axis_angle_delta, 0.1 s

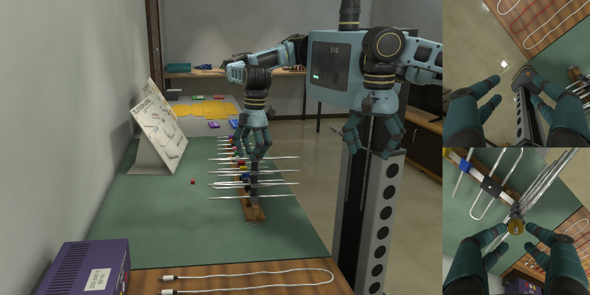R 430 87 213, 8 4 -100, -39 92 0, 28, tips 18 -22 131, 19 22 131, -19 21 130, -19 -21 130. L 295 409 313, -2 1 -100, 56 -83 -1, 50, tips 19 33 131, 19 -33 131, -19 -33 131, -19 33 131. Base. Camera 864 990 579, -33 -88 -33, -93 36 -1

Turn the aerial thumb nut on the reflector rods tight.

right position: -0.8 0.8 -0.1; rotation: 0.00 -0.01 1.00 36.5; gripper: 2.8; thumb: 0.0 0.0 0.0; index: 0.0 0.0 0.0; middle: 0.0 0.1 0.0; ring: 0.0 0.0 0.0
left position: 0.0 0.0 0.0; gripper: 5.0; thumb: 0.0 0.1 0.0; index: 0.0 0.0 0.0; middle: 0.0 0.0 0.0; ring: 0.0 0.0 0.0
base: 0.0 0.0 0.0
